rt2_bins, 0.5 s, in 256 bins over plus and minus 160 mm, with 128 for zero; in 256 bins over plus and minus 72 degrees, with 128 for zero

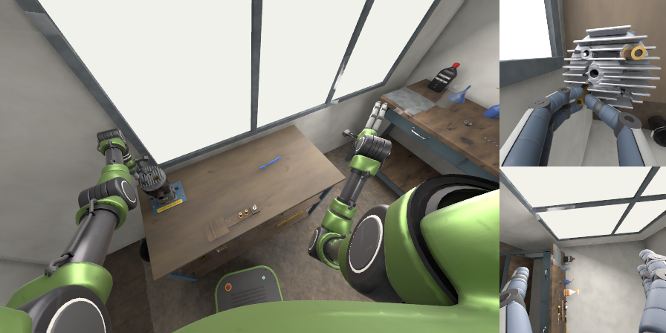R 547 -614 536, 77 -64 0, 0 0 100, 126, tips 0 -87 139, 12 86 140, -12 85 140. L 703 423 273, 27 7 -96, -95 -13 -28, 0, tips 0 10 145, 12 -8 146, -12 -6 147. Base. Camera 104 -16 1029, 56 -12 -82, -22 -98 0

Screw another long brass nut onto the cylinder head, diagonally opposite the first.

0 128 128 128 128 128 128 1 128 128 128 128 128 128 128 128 128 130 129 129 132 150 27 255 128 128 128 128 128 128 128 128 128 128 128 128
